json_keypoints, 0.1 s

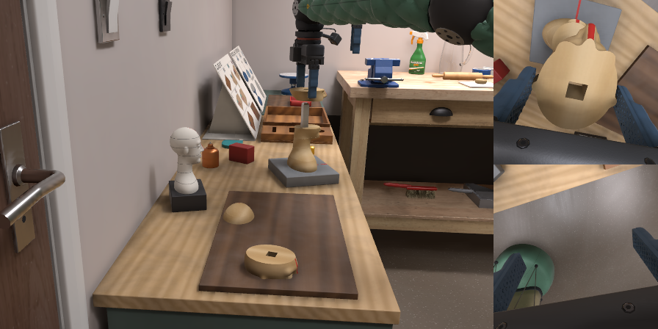R 677 -642 1094, 0 0 -100, 0 -100 0, 110. L 814 -358 1002, 0 0 -100, -37 93 0, 79. Camera 785 936 1207, 13 -94 -30, -99 -15 1
{"right": {"points": [677.1, -642.3, 1214.3, 676.8, -577.1, 1094.4, 676.8, -707.1, 1094.2]}, "left": {"points": [813.7, -358.2, 1122.4, 795.1, -311.8, 1002.6, 832.2, -403.7, 1002.2]}}

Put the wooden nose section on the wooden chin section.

{"right": {"points": [676.8, -641.3, 1215.2, 676.5, -576.1, 1095.3, 676.5, -706.1, 1095.0]}, "left": {"points": [815.3, -365.5, 1119.8, 799.1, -323.9, 999.8, 832.5, -406.8, 999.8]}}
